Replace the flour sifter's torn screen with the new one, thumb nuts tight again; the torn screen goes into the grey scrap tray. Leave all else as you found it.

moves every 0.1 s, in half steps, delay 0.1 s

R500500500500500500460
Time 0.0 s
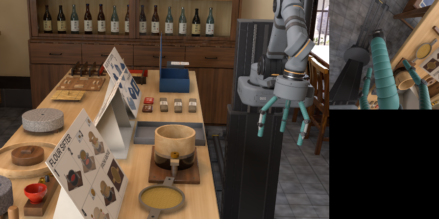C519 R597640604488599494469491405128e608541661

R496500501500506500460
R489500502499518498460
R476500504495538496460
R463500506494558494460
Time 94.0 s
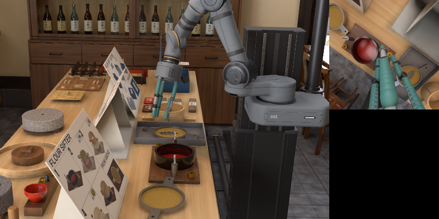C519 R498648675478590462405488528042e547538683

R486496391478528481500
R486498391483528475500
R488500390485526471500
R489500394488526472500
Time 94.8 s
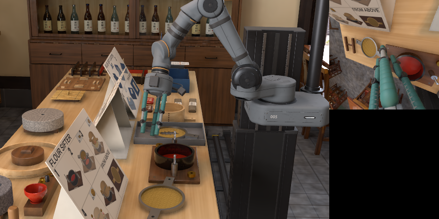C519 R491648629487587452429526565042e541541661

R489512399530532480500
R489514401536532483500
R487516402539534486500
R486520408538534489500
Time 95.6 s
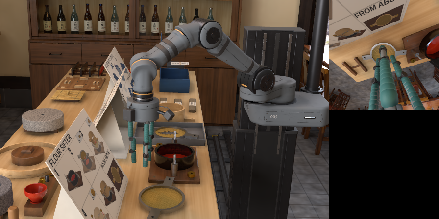C519 R486657590500600498469502595042e533562619

R498550497501502502500
R499532498
R498516501
hold
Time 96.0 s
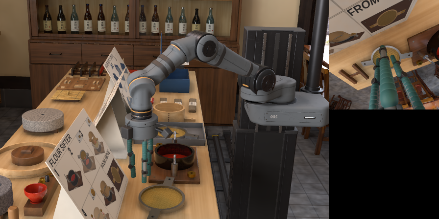C519 R485668588500600501472499596042e530569615

hold
hold
R502506499503500501500
R503514498506500501500
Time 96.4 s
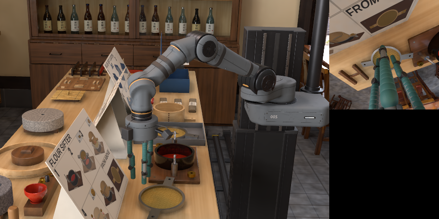C519 R485669588500600500472500596042e530569615

R503526498506500501500
R503536498506500501500
R502542499506500501500
R500544500
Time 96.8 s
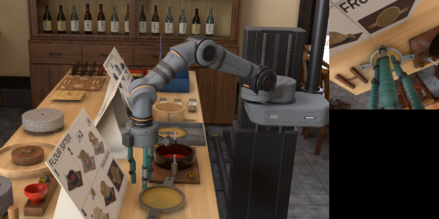C519 R486674588500600504472496596042e530573612

R499536503
R499526503
R500516500
R500510500
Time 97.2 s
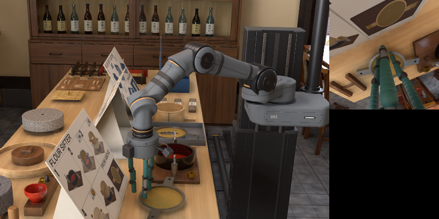C519 R486682588500600506472494596042e529578611

hold
hold
hold
R500500500500500500460
R500500500500500500460
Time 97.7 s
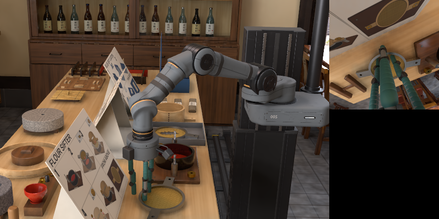C519 R486683588499600506472494596042e528579610

R500500500500500500460
R500500500500500500463
hold
hold
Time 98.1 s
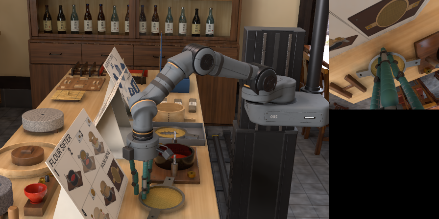C519 R486683588499600506472494596021e528579610

hold
hold
hold
hold
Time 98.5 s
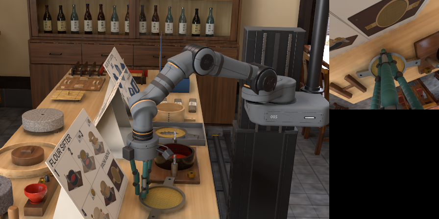C519 R486683588499600506472494596017e528579610

hold
hold
R500490500
R500476500
R500456500
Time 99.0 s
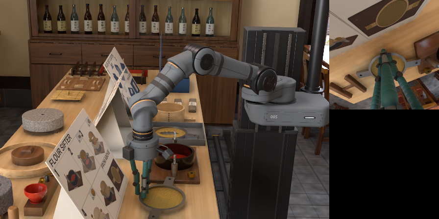C519 R486683588499600506472494596017e529578611

R501438502
R501422502
R501414502
R502418499
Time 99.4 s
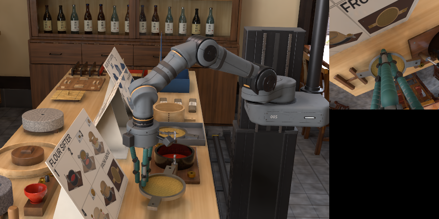C519 R486670588499600506472494596017e531571612

R500430500
R500452500
R500472500
R500486500
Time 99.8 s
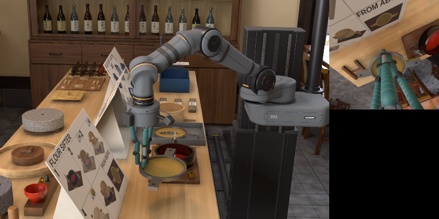C519 R486655588499600506472494596017e534565615

hold
hold
hold
B497500500
B488500500
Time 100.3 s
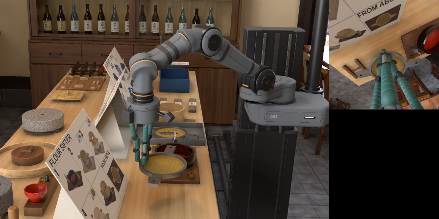C519 R486653588499600506472494596017e534564615

B476500500
B463500500
B452500500
B445500500
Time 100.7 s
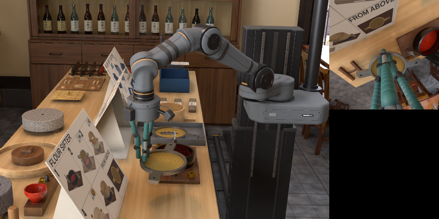C519 R486654597499600507472493596017e534565624

B439499500
B437499500
B437500500
B440500499
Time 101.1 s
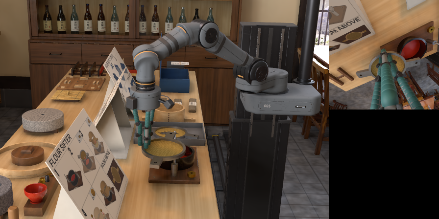C519 R486654623499600506472494596017e534564650

B445500499
B453500500
B464500500
B476500500
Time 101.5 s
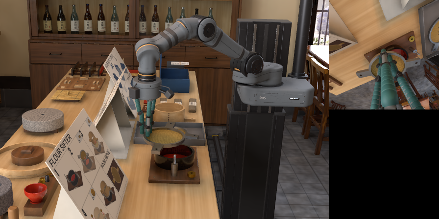C519 R487653648499600506472494596017e535564674

B488500500
hold
hold
hold
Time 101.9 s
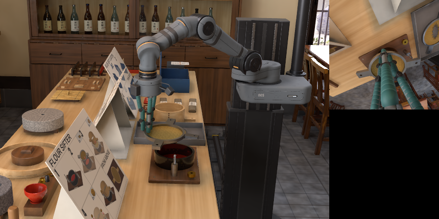C519 R487653655499600506472494596017e535564681

hold
hold
hold
hold
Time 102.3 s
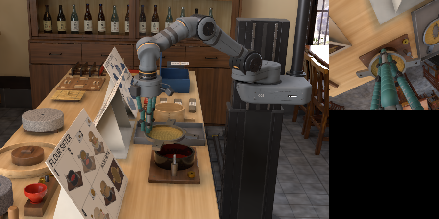C519 R487653654499600506472494596017e535564681

R512498499499494498500
R523500499496486498500
R535504498494480499500
R539510497494476499500
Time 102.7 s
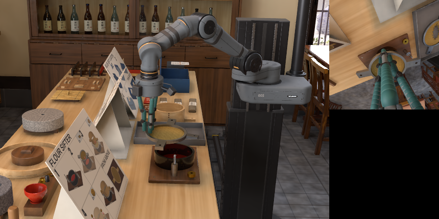C519 R489654654499600505467495594017e537562681

R535516495493478497500
R525518498496484498500
R513516501
R504512499499498498500
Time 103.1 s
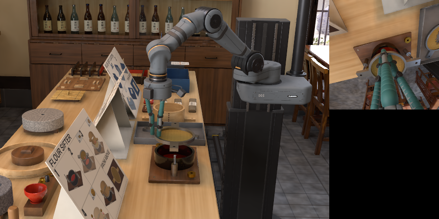C519 R496657653499600500453499588017e541558682

R502506499
hold
hold
R500500500
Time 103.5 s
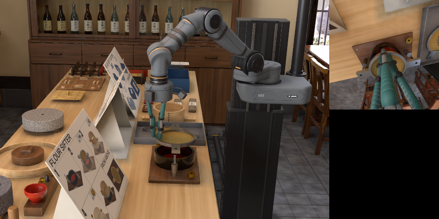C519 R497659653499600500452500588017e541558682

R498502501
R496504501501502497500
R496506501
R497510499
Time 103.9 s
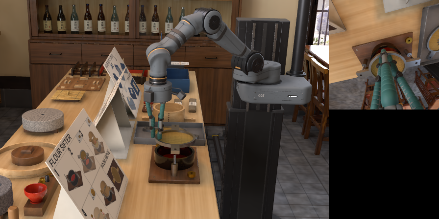C519 R496659653500600500453500588017e540559682

R500510500
R501510502
R501510502
R500510500
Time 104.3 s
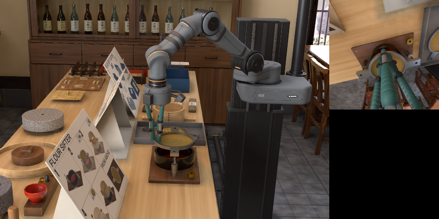C519 R496662653500600500453500588017e539560681

R500508500
hold
R500500500500500500500
hold
hold
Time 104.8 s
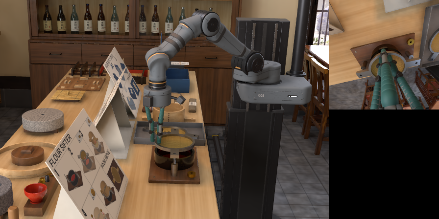C519 R496663653500600500453500588017e539561681

R500500500
R500504500
R500512500
R501518502
R500522500
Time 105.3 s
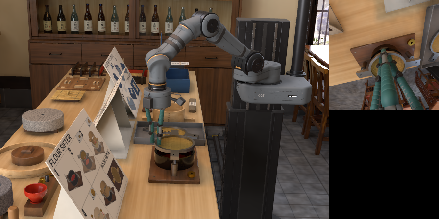C519 R496665653500600500453500588017e538561681

R500522500
R500518500
R501512502
R501506502
